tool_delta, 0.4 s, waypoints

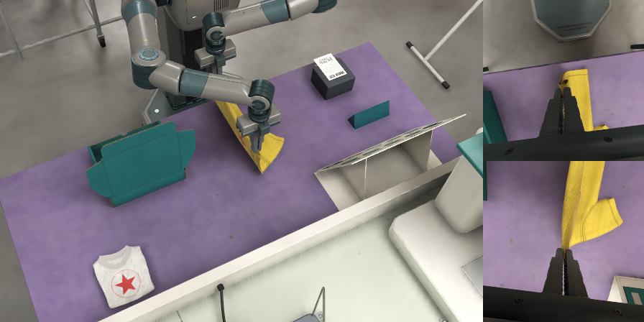R 85 1526 1057, -1 100 0, 89 1 45, 4. L -49 1528 1326, 0 100 0, 89 0 45, 4. Base. Camera 1669, 2 84 55, 100 -2 0

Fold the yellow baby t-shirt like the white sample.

R500502500500500500498 L500502500500500500498 B500500500
